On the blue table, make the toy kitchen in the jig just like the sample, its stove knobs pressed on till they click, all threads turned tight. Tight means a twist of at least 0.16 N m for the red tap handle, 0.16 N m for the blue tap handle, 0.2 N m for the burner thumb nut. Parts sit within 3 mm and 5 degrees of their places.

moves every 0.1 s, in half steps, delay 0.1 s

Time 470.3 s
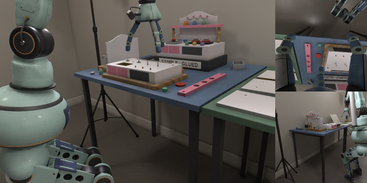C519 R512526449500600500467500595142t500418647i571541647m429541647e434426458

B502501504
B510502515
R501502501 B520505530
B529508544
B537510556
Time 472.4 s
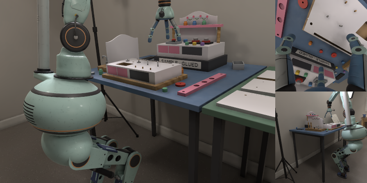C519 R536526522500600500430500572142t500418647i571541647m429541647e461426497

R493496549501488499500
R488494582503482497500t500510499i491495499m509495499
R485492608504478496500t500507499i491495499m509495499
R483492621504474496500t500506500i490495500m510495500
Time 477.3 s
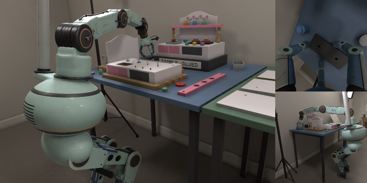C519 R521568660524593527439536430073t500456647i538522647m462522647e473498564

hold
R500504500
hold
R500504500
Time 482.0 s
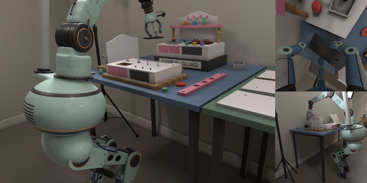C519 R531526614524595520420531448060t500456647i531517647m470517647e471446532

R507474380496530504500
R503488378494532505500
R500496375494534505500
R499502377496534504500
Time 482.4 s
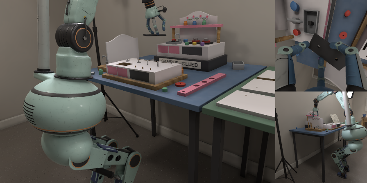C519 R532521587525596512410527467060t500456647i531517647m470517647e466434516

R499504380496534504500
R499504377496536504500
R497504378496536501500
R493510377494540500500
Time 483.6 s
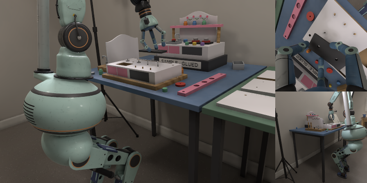C519 R522535511525595480426532559060t500456647i531517647m470517647e446422491

R492526467496520496500
R496520484497510497500
R499514496
R500510500
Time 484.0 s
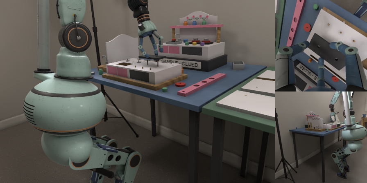C519 R520541504525593475435536567060t500456647i531517647m470517647e447422492

R500506500
R500504500
R500504500
hold
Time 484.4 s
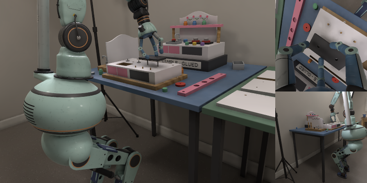C519 R520542504525593475435536567060t500456647i531517647m470517647e448422492

hold
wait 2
R501502499501498499500
R501502499502498496500
R501502499
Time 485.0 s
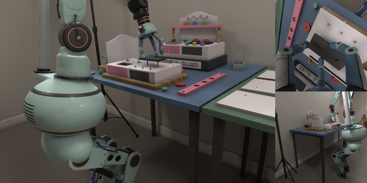C519 R520542504526593475435536567060t500456647i531517647m470517647e448422492

R500504500
hold
R500504500
hold
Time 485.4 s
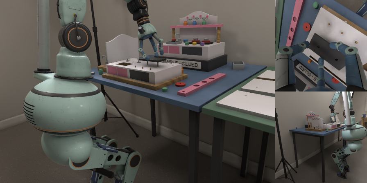C519 R520543504527593475435536567060t500456647i531517647m470517647e449422492

R500504500
R500508500
R500510500
R500512500
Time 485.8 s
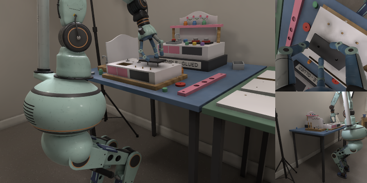C519 R520545504527593475435537567060t500456647i531517647m470517647e449423493

R500512500
R500510500
R500510500
R500510500
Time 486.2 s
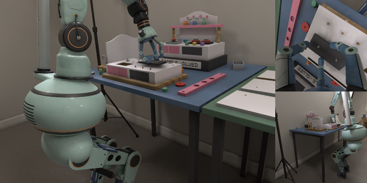C519 R520547504527593475435536567060t500456647i531517647m470517647e451423494

R500512500
R499510501
R500508500
R500506500
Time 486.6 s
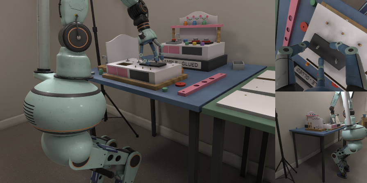C519 R520549504527593475435536567060t500456647i531517647m470517647e453424495

R500504500
hold
R500500500
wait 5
Ri495500499m506499499
Ri499500500m501500500
Rt500498500i501501500m499501500
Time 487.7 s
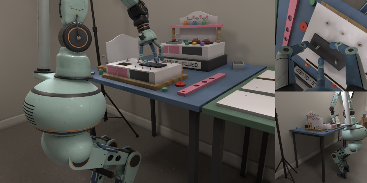C519 R520550504527593475435536567060t500456647i531517647m470517647e454424495

Rt500496500i503502500m497502500
Rt500494500i508505500m492505500
Rt500498500i510506500m491505500
Rt500501500i507505500
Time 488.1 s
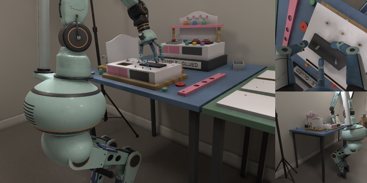C519 R520550504527593475435536567071t500451647i536520647m465520647e454424495

hold
R500494503t500502500i501501500
R501476510501500501500
R503462527504500504500
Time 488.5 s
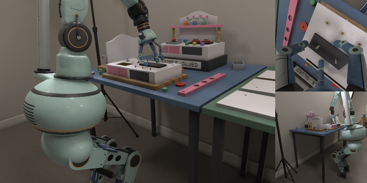C519 R520549505527593476435536567077t500453647i540523647m460523647e453424495

R504460561507498510500
R504466594509496513500
R503480613511496515500
R500494619512496513500
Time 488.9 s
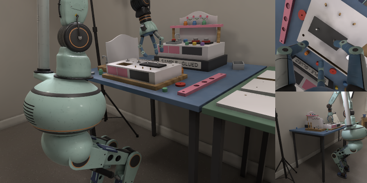C519 R521541520521596481432528568077t500453647i540523647m460523647e452423495

R498506623512494513500
R496514623512494513500
R496518623512496513500
R496524617512496513500
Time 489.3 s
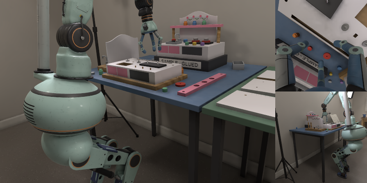C519 R520542547512599489427516567077t500453647i540523647m460523647e461428504

R499542609512496513500
R503562589514496512500
R510576553511496509500
R512578525508498506500
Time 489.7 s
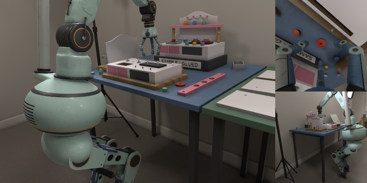C519 R520552569503600497424504565077t500453647i540523647m460523647e471436517

R509564510507500505500
R506544503
R503524500
R501512499
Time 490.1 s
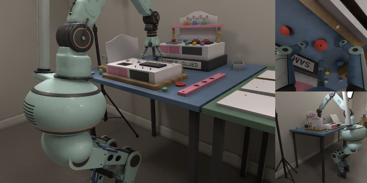C519 R522565571500600500424500565077t500453647i540523647m460523647e477443523

R501506499
R500504500
hold
R500502500
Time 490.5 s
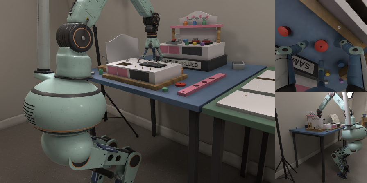C519 R522566571500600500424500565077t500453647i540523647m460523647e478444524

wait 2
Rt500502500i498499500m502499500
R500504500t500505500i496498500m505498500
R500508500500498500500t500505500
R500510500t500505500i496497500m505497500
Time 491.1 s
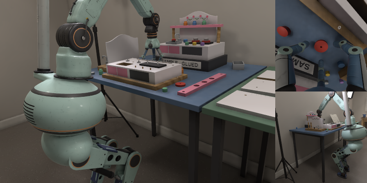C519 R522567571500600500424500565071t500456647i538522647m463522647e478444524

R500510500t500505500i496497500m504497500
R500512500t500504500i495497500
R500512500t500503499i495498499m505497498
R500512500t500501500i498500500m501499500
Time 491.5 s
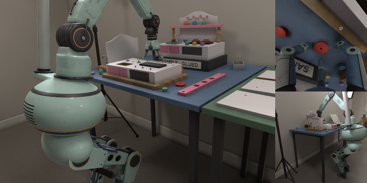C519 R522569571500600500424500564061t500462647i534519647m467519647e479445525

R500510500i499500500
R500506500
R500504500
R500504500
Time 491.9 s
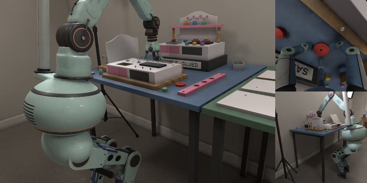C519 R522571571500600500424500564059t500462647i532519647m467518647e480446526

R500504500
R500504500
R500504500
R500504500
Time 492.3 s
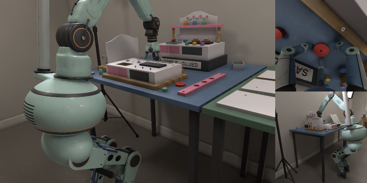C519 R522572571500600500424500564059t500462647i532519647m467518647e480446526

hold
R500500500m500500499
hold
Ri501500500
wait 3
R500502500
hold
hold
R500502500t500505500i496498500m504498500
hold
Rt500505500
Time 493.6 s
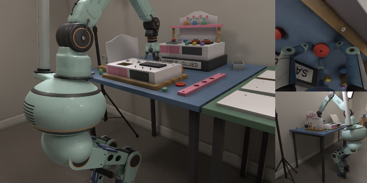C519 R522572571500600500424500564057t500463647i532519646m468518646e480447526

Rt500505500i496498500m504498500
Rt500505500i496498500
Rt500505500m503498500
Rt500505500i496497500m504498500
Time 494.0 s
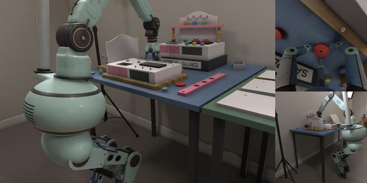C519 R522572571500600500424500564047t500470647i530517646m473515646e480447526

Rt500505500i496497500
Rt500501500m499501500
Rt500503499i496497499m503498499
Rt500506497i492495497m508495497
